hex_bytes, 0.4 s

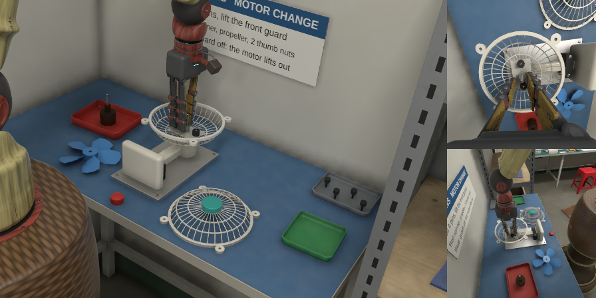R -37 667 1155, -1 100 -1, -62 -1 -79, 26. Base. Camera 1565, 5 54 84, 100 -9 0

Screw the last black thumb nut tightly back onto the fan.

765849826800800800CE3800800800
